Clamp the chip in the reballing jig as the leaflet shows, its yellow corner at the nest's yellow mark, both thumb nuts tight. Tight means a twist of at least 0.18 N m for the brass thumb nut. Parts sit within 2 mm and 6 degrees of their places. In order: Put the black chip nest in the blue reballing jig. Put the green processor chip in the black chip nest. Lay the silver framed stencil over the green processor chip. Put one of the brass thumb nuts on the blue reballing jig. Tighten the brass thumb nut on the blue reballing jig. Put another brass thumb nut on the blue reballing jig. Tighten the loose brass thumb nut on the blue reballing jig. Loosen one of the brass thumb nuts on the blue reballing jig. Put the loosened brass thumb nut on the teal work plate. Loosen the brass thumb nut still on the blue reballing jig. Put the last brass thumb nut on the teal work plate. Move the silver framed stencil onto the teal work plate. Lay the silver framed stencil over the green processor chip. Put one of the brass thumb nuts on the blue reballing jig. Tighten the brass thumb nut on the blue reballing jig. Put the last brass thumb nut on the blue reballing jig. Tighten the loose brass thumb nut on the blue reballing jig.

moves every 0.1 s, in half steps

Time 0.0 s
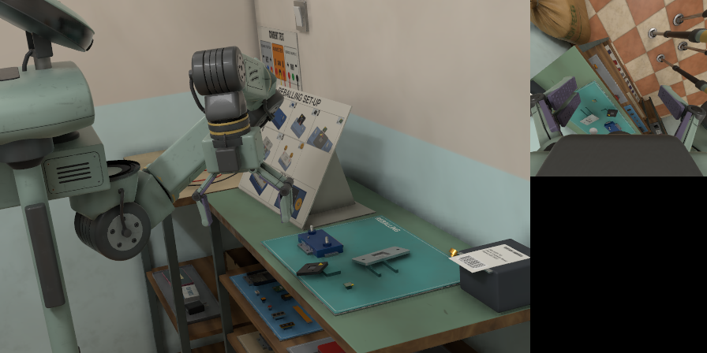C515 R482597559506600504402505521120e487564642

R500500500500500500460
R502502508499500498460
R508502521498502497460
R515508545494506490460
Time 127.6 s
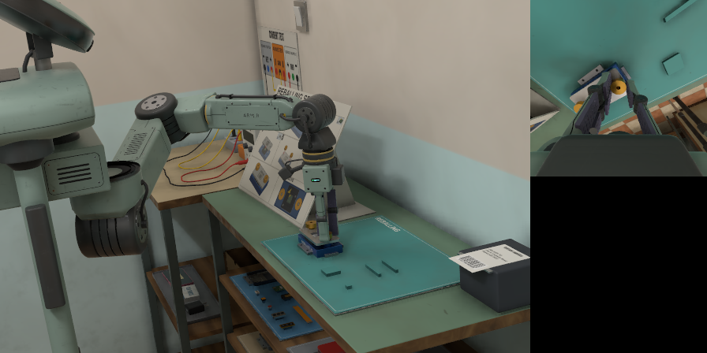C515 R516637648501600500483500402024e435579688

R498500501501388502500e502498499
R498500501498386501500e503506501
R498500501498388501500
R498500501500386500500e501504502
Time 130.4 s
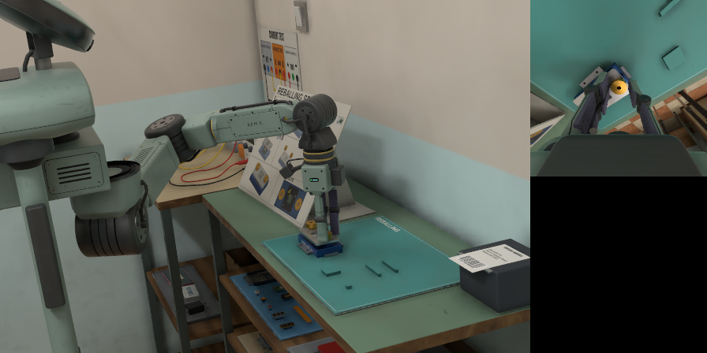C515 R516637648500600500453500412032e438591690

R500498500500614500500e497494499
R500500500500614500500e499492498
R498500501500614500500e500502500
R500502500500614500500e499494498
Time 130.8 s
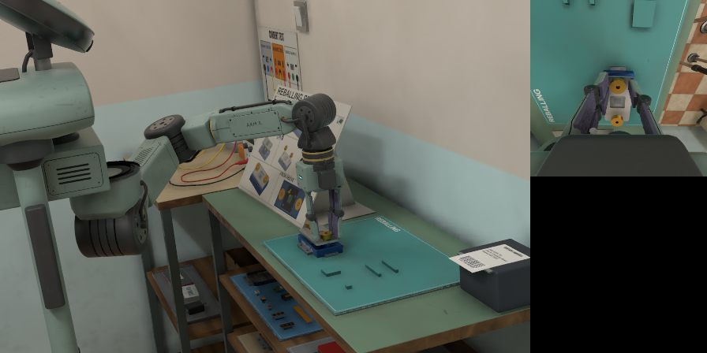C515 R516636648500600500406500467032e438591691

R500500500500614500500e500498500
R500498500500614500500e504514502
R500500500500616500500e500498500
R500502500500616500500e499492498
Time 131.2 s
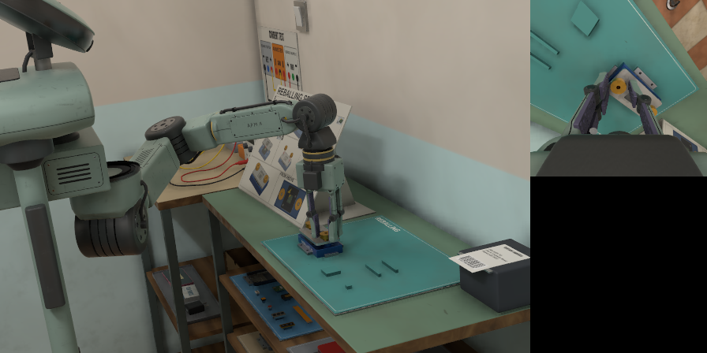C515 R516637648500600500419500559032e438591691

R500500500502616499500e503508501
R500500500500616500500e497494499
R501500502500616500500e497494499
R499498503500606500500
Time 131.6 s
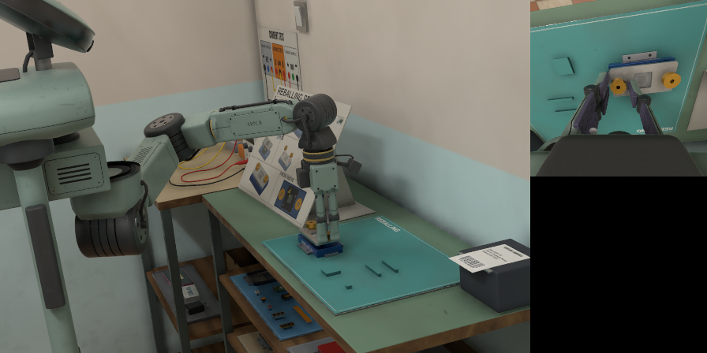C515 R516637648500600500481500598032e438591690

R500500500500566500500
R502500499500524500500
hold
hold
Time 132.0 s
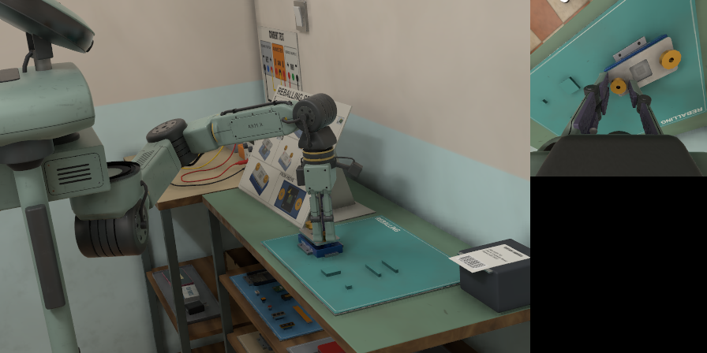C515 R516636648500600500521500598032e439594691

R500502500500500500488
hold
hold
hold
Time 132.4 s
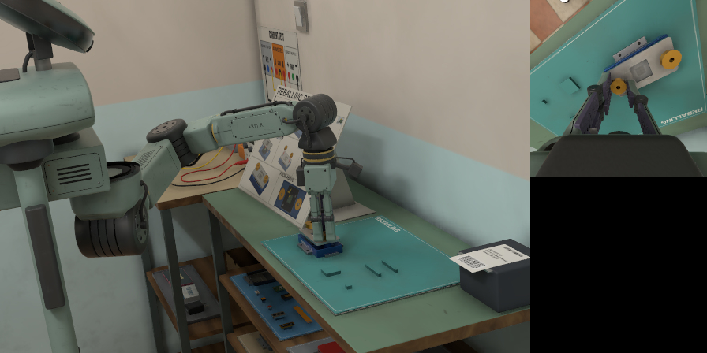C515 R516637648500600500522500598025e439594691

R500500500500492500500
R500498500500452500500e495482499
R500498500500410500500e491468496
R500498500500390500500
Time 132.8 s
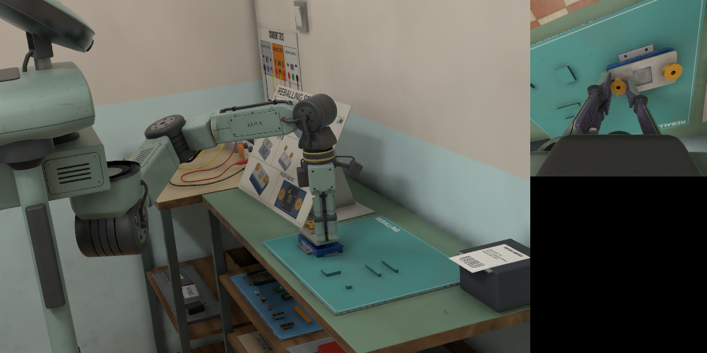C515 R516637648500600500488500599024e438590690

R500498500500384500500e490466494
R500498500500384500500
R500498500500384500500e490462492
R499498498500384500500
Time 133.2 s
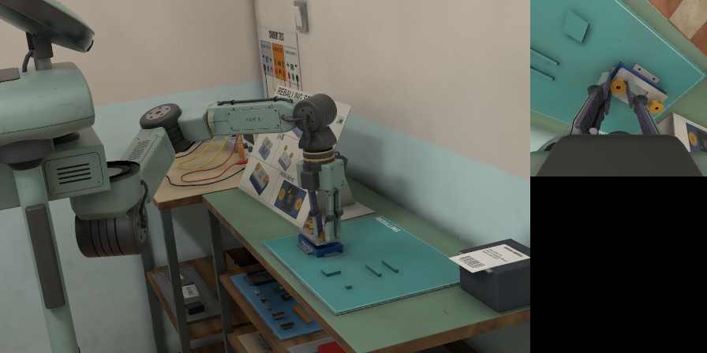C515 R516637648500600500417500555024e436583689

R499498498500386500500e491460489
R500498500500384500500e497482495
R500498500500386500500
R500498500500386500500e503500498
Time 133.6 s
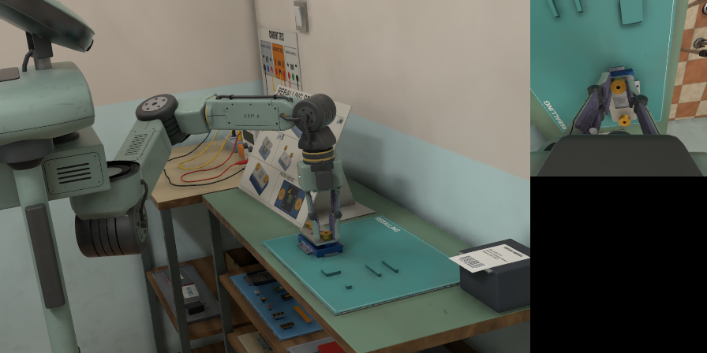C515 R516637648500600500401500485024e435579688

R500498500500384500500e502502499
R500498500500384500500
R500498500500384500500e503502501
R500498500500384500500
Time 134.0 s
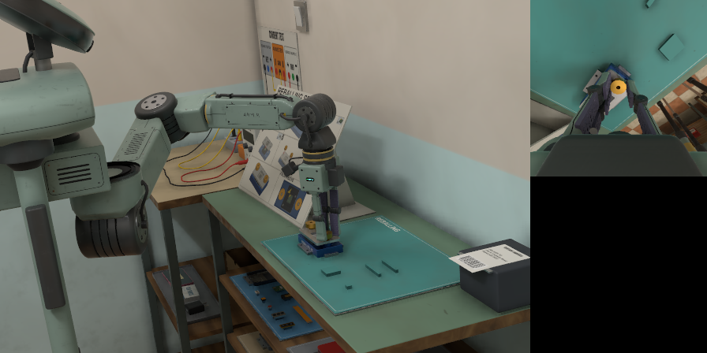C515 R516637648500600500446500416024e435579688

R500500500500384500500e503504501
R500498500500386500500
R500498500500386500500e500502500
R500498500500384500500e501504502
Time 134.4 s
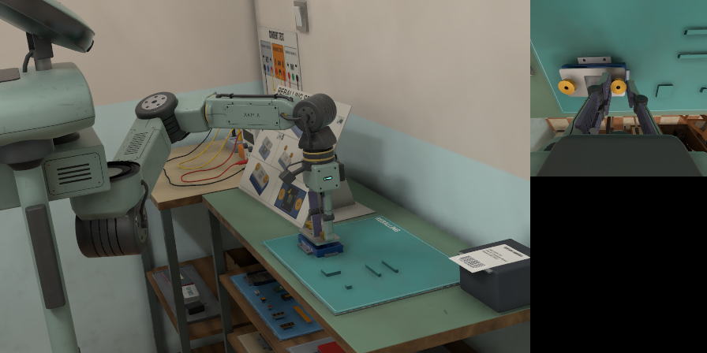C515 R516637648500600500538500408024e435578688

R498498501500382500500
R498498501500384500500e500500500
R498498501500386500500
R500500500498386501500e501506502
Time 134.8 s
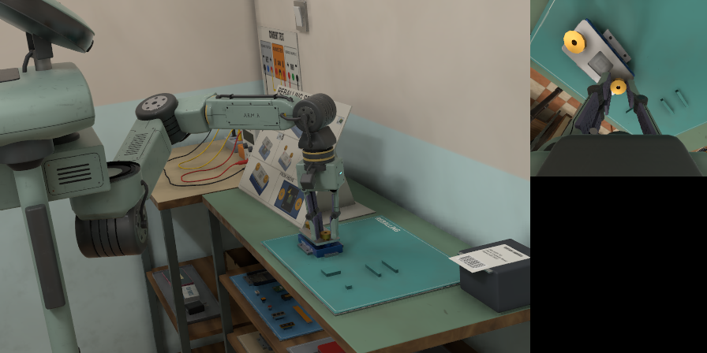C515 R516636648500600500595500470024e435578687

R500498500500386500500
R500498500500384500500
R498498501500394500510e498500501
R498498501500434500507
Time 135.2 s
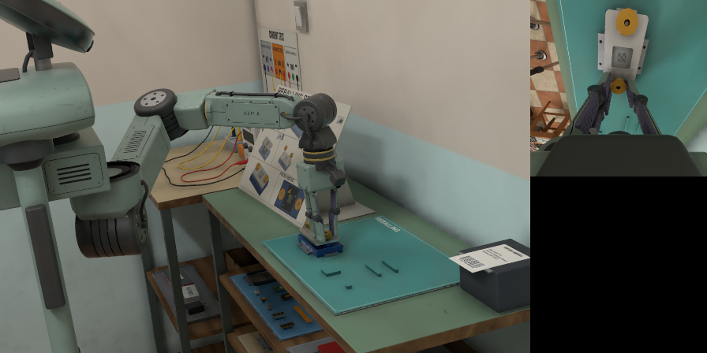C515 R516636648500600500587500549026e435577687

R500500500500474500500
hold
R500500500500508500500
R500500500500548500500
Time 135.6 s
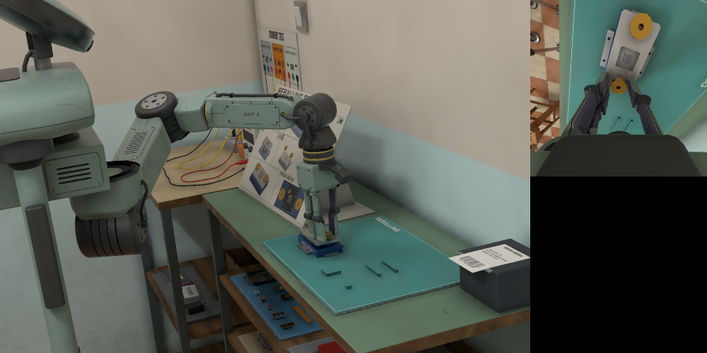C515 R516636648500600500582500557032e435578687

R500500500500592500500
R502500499500612500500
R500502500500616500500e508538509
R500502500500616500500
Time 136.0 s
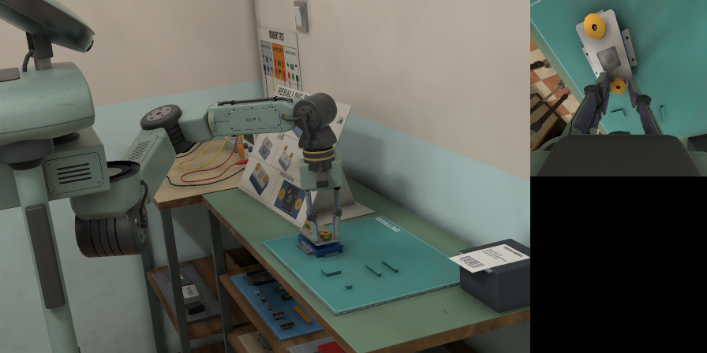C515 R516636648500600500599500486032e437586690

R500500500500616500500e508528505
R502500499500614500500
R500500500500614500500e503506501
R500500500500614500500e499492498
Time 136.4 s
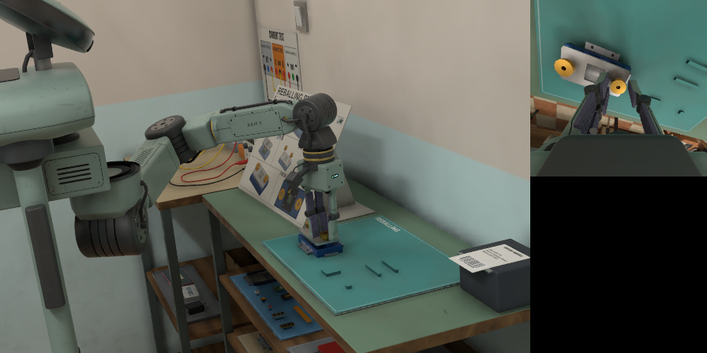C515 R516636648500600500562500422032e438591690

R500500500502612499500
R499502498500616500500e503506501
R500502500500614500500e497492499
R498498501500618500500e500500500
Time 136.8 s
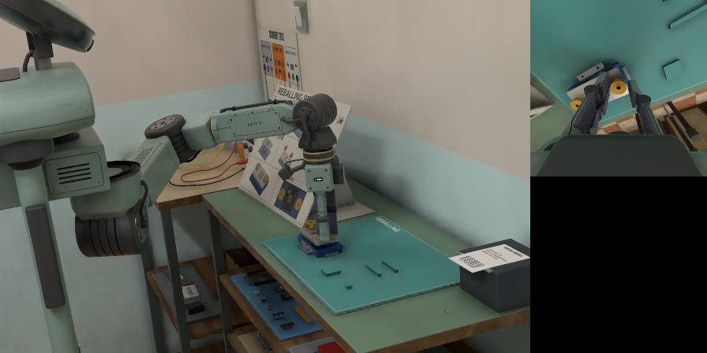C515 R517637648500600500472500404032e438591690

R497500499500616500500e502500499
R500500500500614500500e499492498
R500500500502612499500e504506500
R500500500500614500500e497494499
